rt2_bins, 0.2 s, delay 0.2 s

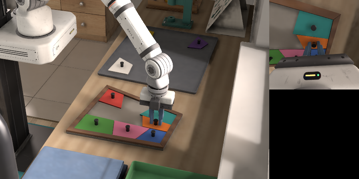R 653 -304 31, 0 0 -100, 100 1 0, 20. Base. Camera 895 -1499 984, -22 80 -56, 96 27 1

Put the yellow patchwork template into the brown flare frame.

0 128 128 129 128 128 128 194 128 128 128
